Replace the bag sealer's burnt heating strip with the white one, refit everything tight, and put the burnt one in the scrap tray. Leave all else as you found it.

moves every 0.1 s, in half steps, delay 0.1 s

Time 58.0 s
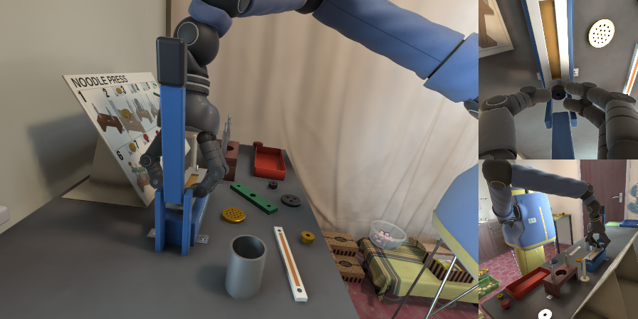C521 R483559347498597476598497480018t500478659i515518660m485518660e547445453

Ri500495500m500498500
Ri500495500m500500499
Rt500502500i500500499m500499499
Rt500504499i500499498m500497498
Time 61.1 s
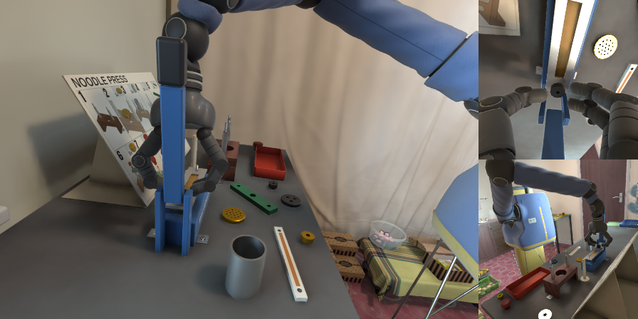C521 R483558347505597476600497507034t500471659i515527660m485527660e546442450

R510502522499496490500i500506500e501502502
R515504525504498493500
R522504521510500497500
R524504504506500500500
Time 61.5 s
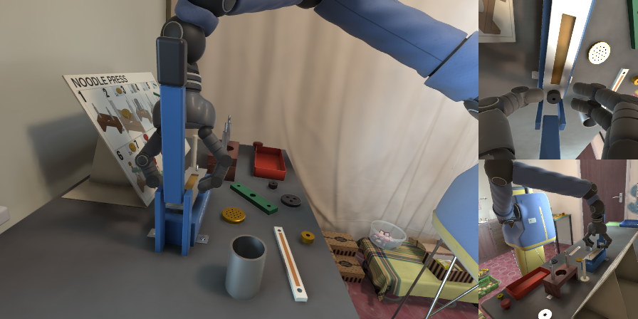C521 R484559351510597477599492509045t500466659i515533660m485533660e547442450

R517500487498500501500
R505500480489500499500
R500500471483498498500
R502500464483498498500
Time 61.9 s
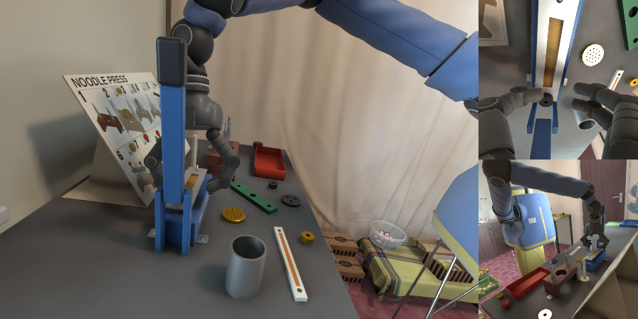C521 R487560351510596475599492507048t500463659i515534660m485534660e548444454

R507498459483496498500
R512498459485496498500t500503500
R515498471485496500500t500505500
R514500482t500506499
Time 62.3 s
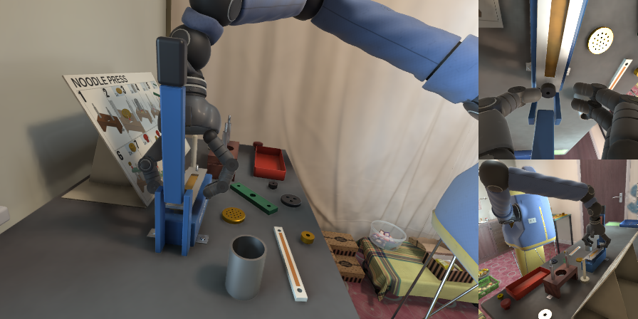C521 R487559344511593464599491509050t500461659i515534660m485534660e548450458

Rt500506499
R505500495498500499500t500507499
hold
Rt500507498
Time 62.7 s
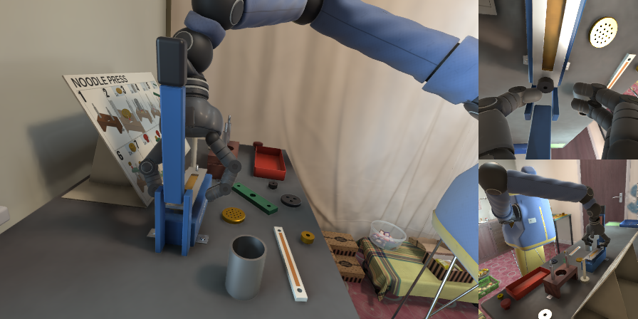C521 R488559343511591461599492510049t500462659i515534660m485534660e548451459

R499500490496500499500t500507498
R492498486494502500500t500508498
R485498490501510502500
R481498497511520503500t500503500i500496500m500496500
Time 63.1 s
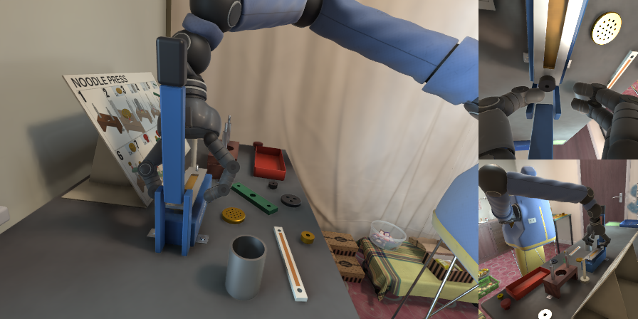C521 R487559342511590458599492509042t500469658i515534660m485534660e547453460

R482496503518526503500t500499501i500495500m500495500e494476472
R488496510520528505500t500497501i500495500m500495500
R493496521522528504500t500499501i500500499m500500499
R495500526519524503500t500502499i500500499m500497498
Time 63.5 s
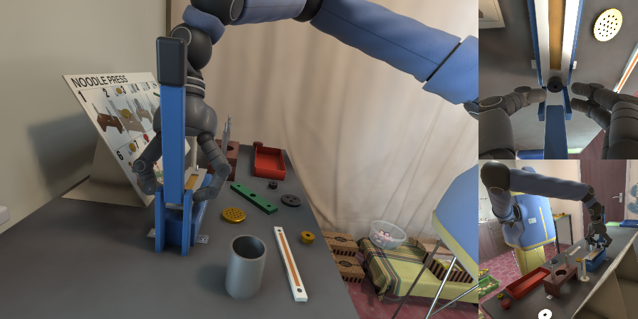C521 R483559344502595469599494489040t500469658i515529660m485532661e547447455

R497500519513516503500t500505499i500499499m500495498
Rt500505498i500498499
Rt500500501i500498501m500498501
Rt500499501i500500501m500500501
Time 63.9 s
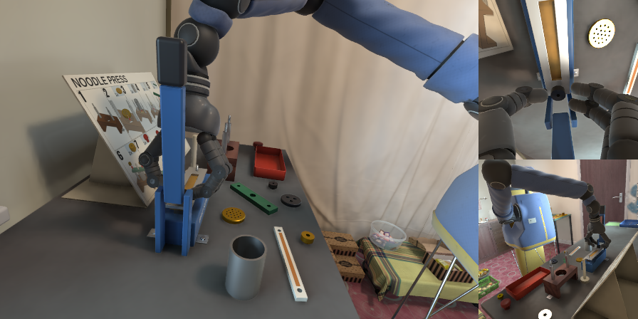C521 R483559347498597476598497479033t500473657i515528659m485528659e547445453

Rt500500501i500498501m500498500
Rt500503500i500496500m500495500
Rt500504500i500495500
Rt500504500i500495500m500495500
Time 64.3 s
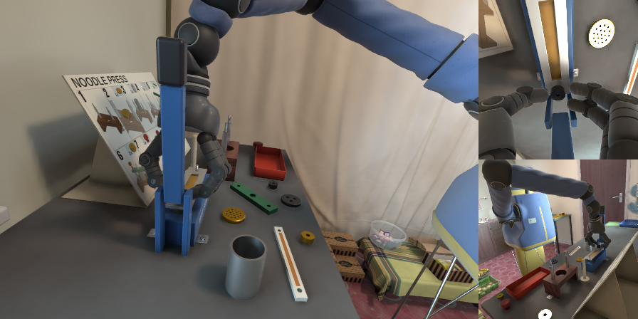C521 R483559347498597476598497480028t500474658i515525660m485524660e547445453

Ri500495500m500495500
Rt500502500i500495500m500495500
Rt500503500i500495500m500495500
Rt500503500i500495500m500495500
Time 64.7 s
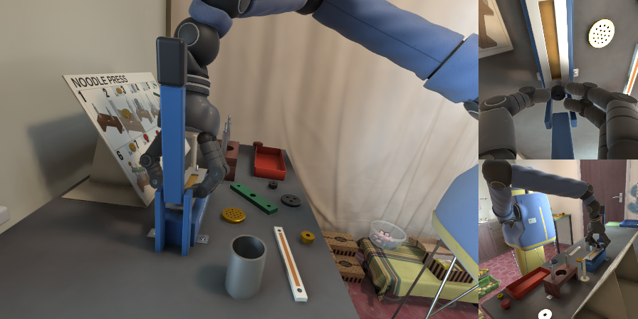C521 R483559347498597476598497480020t500477659i515519660m485519660e547445453

Rt500498500i500495500m500495500
Ri500495500m500495500
Ri500495501m500501500
Ri500495500
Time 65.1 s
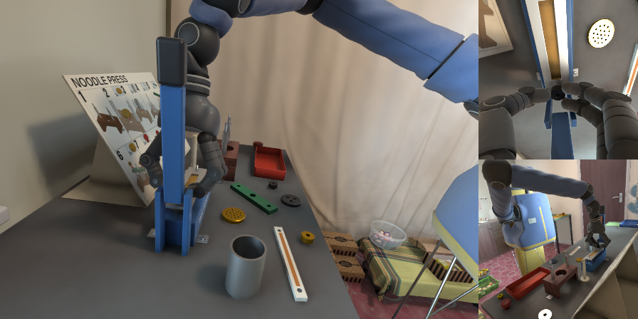C521 R483559347498597476598497480017t500475659i515514661m485516660e547445453

Rt500503500i500500499m500498499
Rt500505499i500499499m500496499
Rt500506498i500498498m500494498
R501498498500498500500t500504498m500495498
R501498498500484500500
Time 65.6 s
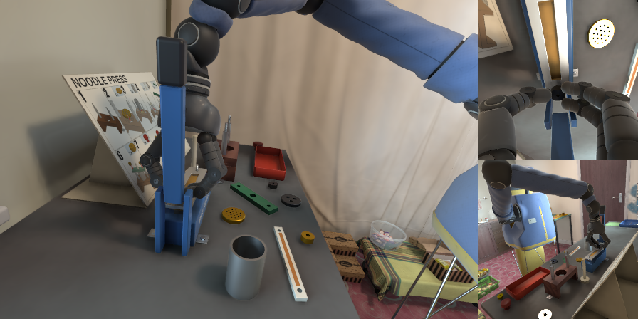C521 R483559347498597476598497480015t500478658i515514660m485516661e547445453

R499496498500470500500
R499494498500464500500t500503499m500496498
R501492498500466500500
R501492498500478500500t500503499i500496497m500495497
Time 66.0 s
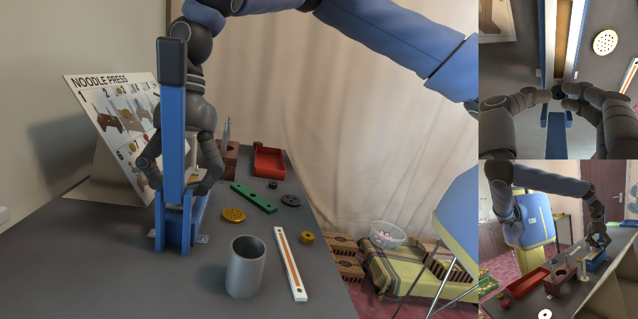C521 R483559347504597476600497503014t500478658i515514660m485515661e546444450

hold
R501494498500498500500t500504498i500495497
hold
hold
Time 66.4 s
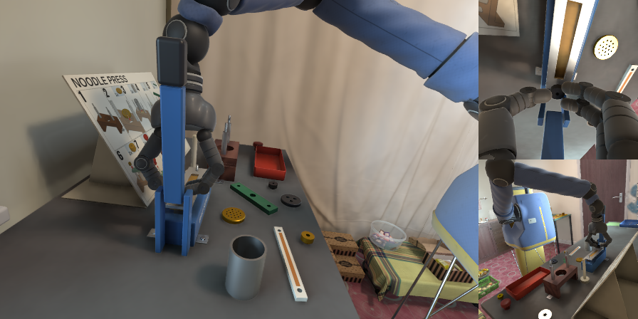C521 R483558347505597476600497507014t500478659i515514660m485515660e546443450

Rt500502499i500498499m500498499
Rt500501500i500501500m500500501
Rt500499500i500502500m500502500
Rt500497500i500504500m500504500
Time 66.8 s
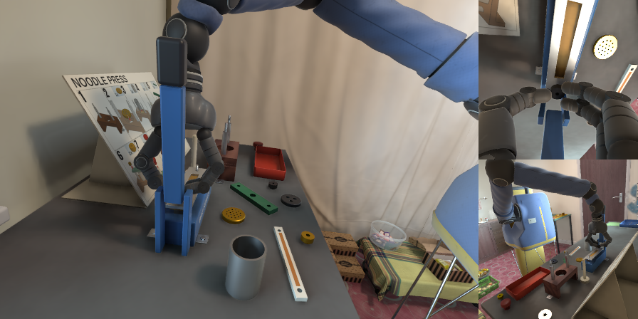C521 R483558347505597476600497507015t500478659i515515660m485515661e546443450

Rt500494500i500508500m500508500
Rt500497500i500508500m500508500
hold
Rt500501500
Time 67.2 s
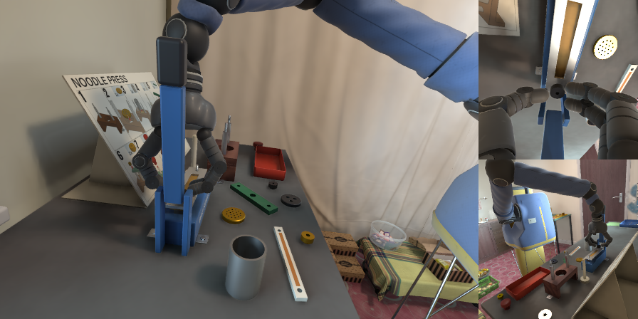C521 R483558347505597476600497507027t500473659i515522660m485523661e546443450

hold
hold
R501498498500508500500e500500500
R501498498500520500500
R502500499500528500500
